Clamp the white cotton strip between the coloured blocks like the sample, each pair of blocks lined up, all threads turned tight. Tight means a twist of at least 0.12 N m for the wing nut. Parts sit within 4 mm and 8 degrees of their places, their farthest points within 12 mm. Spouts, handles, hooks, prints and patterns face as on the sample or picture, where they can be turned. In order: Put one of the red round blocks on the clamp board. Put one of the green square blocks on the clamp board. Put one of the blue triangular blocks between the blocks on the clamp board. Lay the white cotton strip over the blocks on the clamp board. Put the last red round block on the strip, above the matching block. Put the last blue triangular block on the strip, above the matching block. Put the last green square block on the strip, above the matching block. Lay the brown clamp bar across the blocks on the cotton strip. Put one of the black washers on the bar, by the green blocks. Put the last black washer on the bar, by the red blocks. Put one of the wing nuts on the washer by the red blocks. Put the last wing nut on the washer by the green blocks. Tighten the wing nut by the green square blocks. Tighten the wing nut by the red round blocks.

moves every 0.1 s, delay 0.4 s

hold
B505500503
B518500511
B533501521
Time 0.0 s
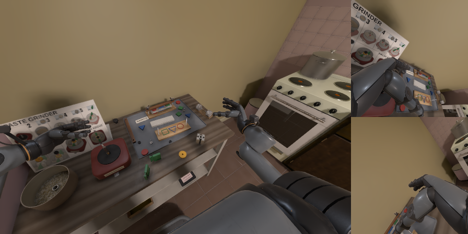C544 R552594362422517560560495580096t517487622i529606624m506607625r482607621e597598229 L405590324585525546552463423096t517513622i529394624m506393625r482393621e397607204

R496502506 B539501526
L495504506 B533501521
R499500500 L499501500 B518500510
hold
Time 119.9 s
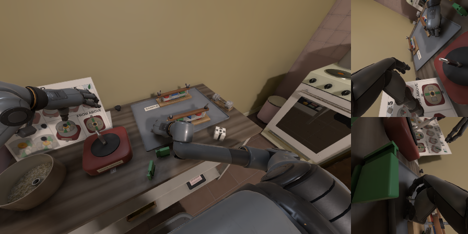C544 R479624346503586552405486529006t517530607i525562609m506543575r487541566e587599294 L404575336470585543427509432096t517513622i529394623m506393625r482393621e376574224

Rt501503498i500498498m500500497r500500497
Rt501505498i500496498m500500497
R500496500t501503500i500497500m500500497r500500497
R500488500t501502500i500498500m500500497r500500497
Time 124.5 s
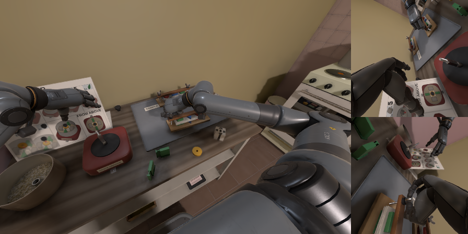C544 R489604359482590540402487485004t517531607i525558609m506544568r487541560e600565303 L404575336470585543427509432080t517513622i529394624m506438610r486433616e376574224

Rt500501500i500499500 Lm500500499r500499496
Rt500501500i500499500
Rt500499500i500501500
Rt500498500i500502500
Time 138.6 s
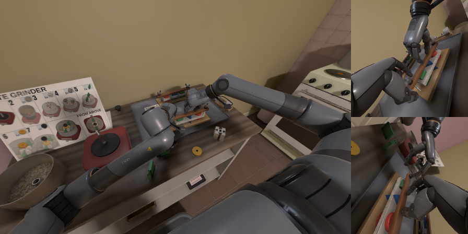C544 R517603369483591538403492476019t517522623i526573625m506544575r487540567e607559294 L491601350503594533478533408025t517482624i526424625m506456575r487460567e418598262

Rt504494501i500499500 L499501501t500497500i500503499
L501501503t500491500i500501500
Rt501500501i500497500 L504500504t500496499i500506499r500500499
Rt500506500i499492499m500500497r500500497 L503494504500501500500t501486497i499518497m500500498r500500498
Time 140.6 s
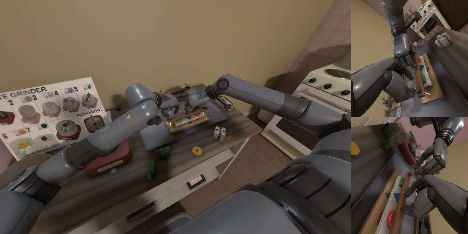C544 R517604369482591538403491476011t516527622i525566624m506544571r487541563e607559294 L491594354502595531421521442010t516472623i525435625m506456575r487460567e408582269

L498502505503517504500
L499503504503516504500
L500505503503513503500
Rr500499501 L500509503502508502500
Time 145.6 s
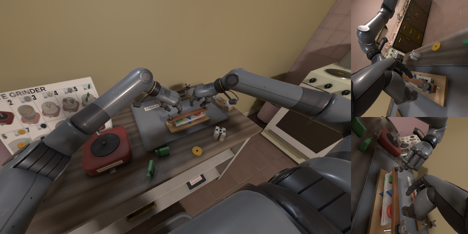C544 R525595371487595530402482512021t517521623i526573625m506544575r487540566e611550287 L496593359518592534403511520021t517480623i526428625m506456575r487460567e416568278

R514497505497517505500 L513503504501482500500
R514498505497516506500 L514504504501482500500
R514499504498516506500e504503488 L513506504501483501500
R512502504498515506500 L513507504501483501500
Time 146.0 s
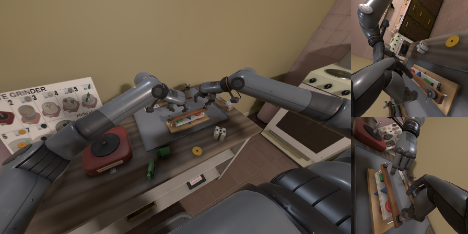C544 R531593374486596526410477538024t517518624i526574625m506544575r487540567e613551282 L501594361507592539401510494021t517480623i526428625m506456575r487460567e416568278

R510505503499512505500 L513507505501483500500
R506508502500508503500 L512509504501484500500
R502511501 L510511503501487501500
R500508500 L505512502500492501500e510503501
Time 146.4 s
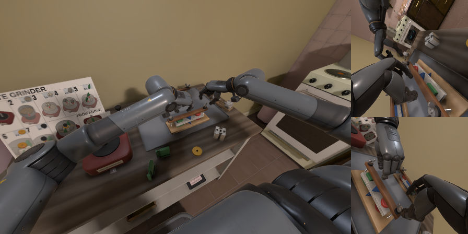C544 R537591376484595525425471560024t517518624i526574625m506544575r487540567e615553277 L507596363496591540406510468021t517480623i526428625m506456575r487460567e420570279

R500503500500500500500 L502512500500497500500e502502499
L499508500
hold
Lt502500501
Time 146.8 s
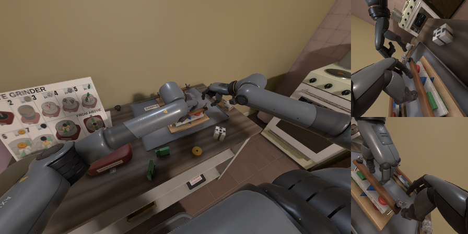C544 R540595377482595526435469569024t517518624i526574625m506544575r487540567e616555274 L511600365486591539416510447021t517480623i526428625m506456575r487460567e427573281

Li500501500
Lt502495500i500505499m500500499r500500499
R500500501 Lt502491499i499510498m500500497r500500497
R500503501 Lt502493499i499507499
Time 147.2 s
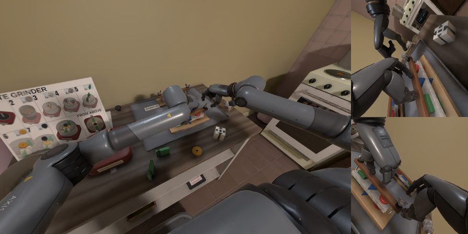C544 R540596377482595526435469569024t517518624i526574625m506544575r487540567e616556275 L512602366485591539417510445021t515479623i526428625m506456575r487460567e428573281

R501509502 L499508502t502496500i500502500m500500497r500500497
R501512502 Lt502500500i500498500m500500497r500500497
R500512502 L498508501t502501501i500497501m500500497
R500510502 Lt502502500i500496501r500499499
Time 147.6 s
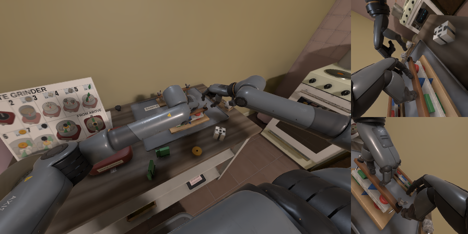C544 R540596377482595526435469569024t517518624i526574625m506544575r487540567e616556275 L512602365485591539417510445018t515478623i525432624m506456574r487460566e428573281

R500506501 Lm500501500
R505503502 Lt502503501m500500502r500500501
R514502504 Lt502503501i501496501r500500502
R519501501 Lm500500502
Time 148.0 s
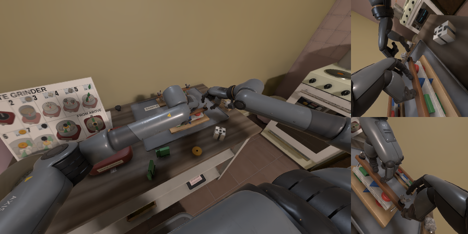C544 R540600377482595526435469569024t517518624i526574625m506544575r487540567e616556275 L512602365485591539417510445013t515475623i525434624m506456570r487460562e428573281

R518502493 Lt502504501r500500502
R511501486 Li501495501m500500502
R502501481i500498500
R492501483i500497499
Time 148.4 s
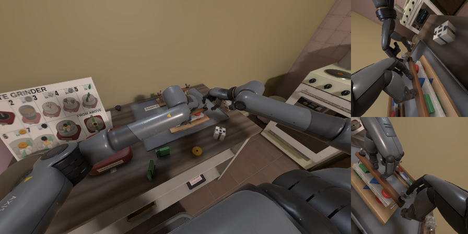C544 R543601378482595526435469569024t517518624i526574625m506544575r487540567e616557274 L512602365486591539417511445013t515474623i525434624m506456571r487459563e428573281

R484501490 Lr500500501
R480501500e499494510
R481501509
R488501517
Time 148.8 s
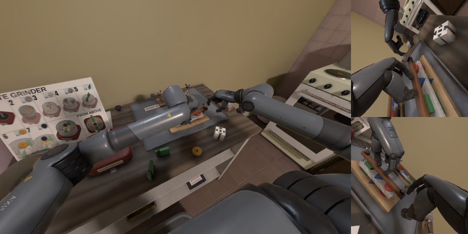C544 R548601372482595526435468569025t517518624i526576625m506544575r487540567e618561266 L512602365486591539417510445013t515475623i525433624m506456573r487459564e428573281

R497501521i500502501
R507501519i500503501
R516501514i500503501
R520501504
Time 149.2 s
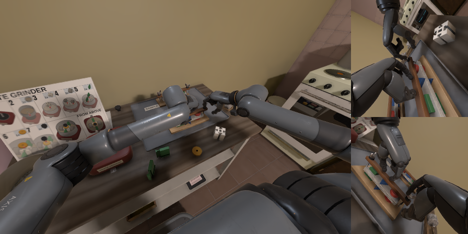C544 R541601371482595526435469569023t517518624i526572624m506544575r487540567e617559269 L512602366486591539417511445014t515475623i525433624m506456573r487459565e428573281

R520501494
R513501487
R503501482
R493502482i500498499
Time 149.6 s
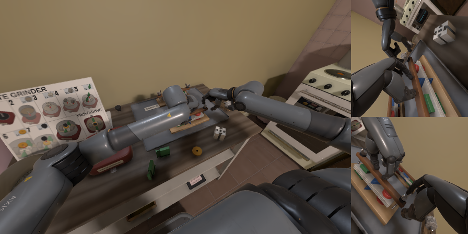C544 R543601378482595526435469569025t517518624i526575625m506544575r487540567e616556274 L512602365486591539417511445013t515474623i525433624m506456573r487459565e428573281

R485502488i500497499
R481501498e499496508
R481501508
R486501516
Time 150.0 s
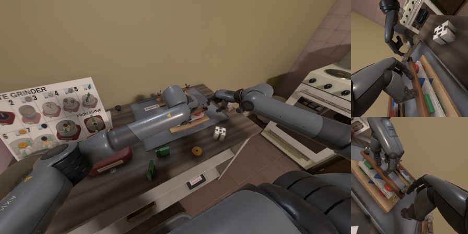C544 R548601372482595526435468569025t517518624i526576625m506544575r487540567e618560267 L512602365486591539417510445014t515475623i525433624m506456573r487459565e428573281

R495501520i500502501
R505501520
R515501515i500503501
R520501506
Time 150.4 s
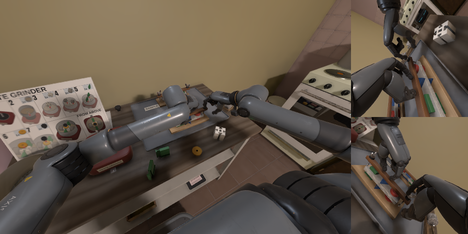C544 R541602370482595526435469569023t517518624i526572624m506544575r487540567e617559269 L512602366485591539417511445014t515474623i525433624m506456573r487459565e428573281

R520501495
R514501488
R505501482i500498499
R495501482i500497499e502503486
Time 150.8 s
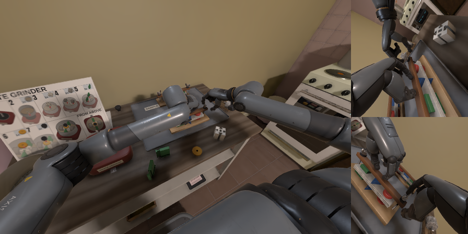C544 R542602378482595526435469569024t517518624i526575625m506544575r487540567e616556275 L512602365486591539417511445013t515474623i525432624m506456573r487459565e428573281

R486501487
R481501496i500498500
R480501506
R486501514
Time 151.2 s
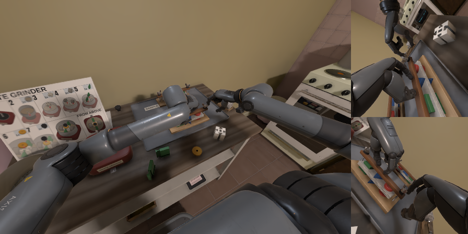C544 R548602373482595526435468569025t517518624i526576625m506544575r487540567e618560267 L512602365486591539417510445014t515474623i525433624m506456573r487459565e428573281

R494501520i500502500
R503501520i500503500
R513501516i500503500
R519501508i500503501
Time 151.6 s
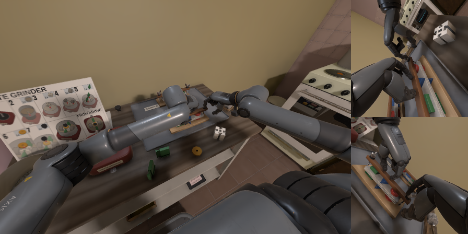C544 R541602370482595526435469569023t517518624i526572625m506544575r487540567e617559269 L512602366485591539417511445014t515474623i525432624m506456573r487459565e428573281

R520501498
R516501489e504505482
R508501482
R500501483i500496499
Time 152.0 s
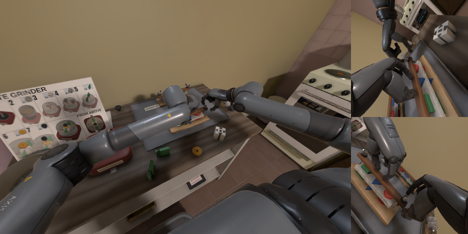C544 R542602377482595526435469569024t517518624i526574625m506544575r487540567e616556275 L512602365486591539417511445013t515474623i525432624m506456573r487459565e428573281

R496501489
R496501495i500497499
hold
R499501501
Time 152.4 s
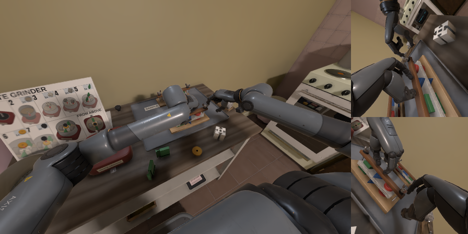C544 R548602373482595526435468569026t517518624i526577626m506544575r487540567e618558267 L512602365486591539417511445013t515474623i525432624m506456573r487459565e428573281

Ri500501500
hold
Ri500501501
Ri500501501
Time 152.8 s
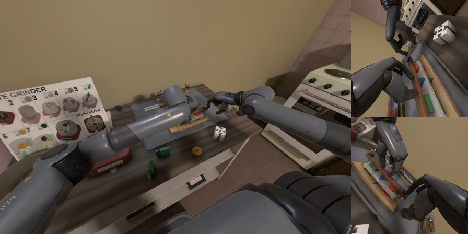C544 R547602370482595526435468569024t517518624i526573624m506544575r487540567e618559265 L512602365486591539417511445013t515474623i525432624m506456573r487459565e428573281

R500502503i500502501
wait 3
R502501503t500503500i500496500
R505499506t500509500i499494500
R503493505499500500500t500505500i499493500
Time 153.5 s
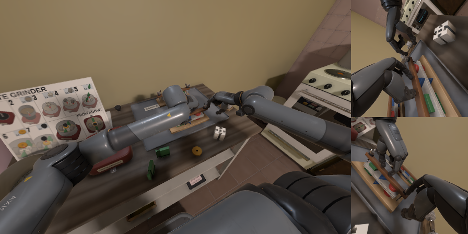C544 R547602370482595526435469569024t517518624i526574625m506544575r487540567e618559265 L512602365486591539417511445013t515474623i525432624m506456573r487459565e428573281

R499488504497500500500t500505500i499493500
R493488508492500499500t500504500
R488491512487500498500t500504500
R484495515483500498500t500506499i499494498m500500499r500500499
R483498515482499498500t500502500i500500499m500500501r500501500e482456543
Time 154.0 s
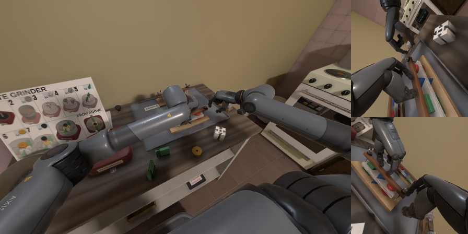C544 R548601371482595526435469569015t517524624i525568625m506544575r487540567e618559266 L512602365486591539417511445013t515474623i525432624m506456573r487459565e428573281

R485501514484499498500m500500501r500500501e477449538
R488504511487500498500i500503501m500500501r500500501e468439532
R493507508492501499500e467446524
R495512505496500499500m500500499e477469514
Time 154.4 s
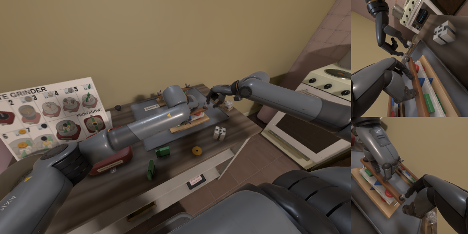C544 R544597375484598508434483574008t517529624i525562625m506544575r487540566e615549278 L512602365486591539417511445013t515474623i525432624m506456573r487459565e428573281

R500509503499505500500e494492503
R503508500499512500500e513516493
R501501500500517500500
R500501500500518500500
